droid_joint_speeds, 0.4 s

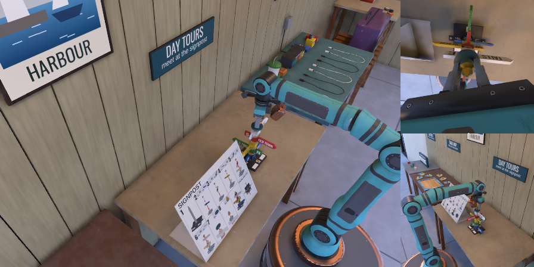R joints 2 -11 103 0 88 157, 538 -19 257, 0 0 -100, 36 -93 0, 27. Base. Camera 117 986 1203, 43 -57 -70, -79 -62 2

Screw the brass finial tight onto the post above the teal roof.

[0.00, 0.00, 0.00, 0.00, 0.00, 0.22, 0.63, 0.000, 0.000, 0.000]
